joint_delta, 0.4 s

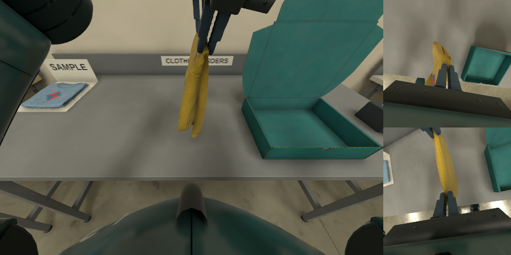R joints 126 25 -73 107 -77 98 90, 371 -25 320, 48 15 -87, 1 -99 -17, 6. L joints 123 -9 -87 29 -71 108 -137, 535 -25 324, 10 -11 -99, 0 -99 11, 6. Torso joints 290. Base. Head 0 45. Camera 111 0 380, 71 0 -71, 0 -100 0

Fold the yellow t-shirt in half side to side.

R472551495556489489500499 L477463495473494481501499 B500500500
